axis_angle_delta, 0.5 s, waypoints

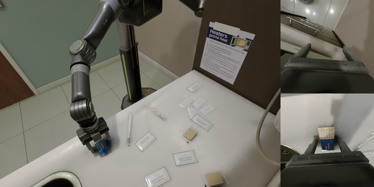R 362 -761 14, 13 -5 -99, 32 95 0, 69. L 607 427 91, 0 0 -100, 0 100 0, 110. Camera 724 -884 616, -47 54 -70, 80 59 -8

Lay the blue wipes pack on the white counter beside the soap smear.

right position: -1.8 0.5 7.7; rotation: -0.35 -0.92 -0.16 0.4; gripper: 10.9
left position: 0.0 0.0 0.0; rotation: -0.70 -0.69 0.20 0.1
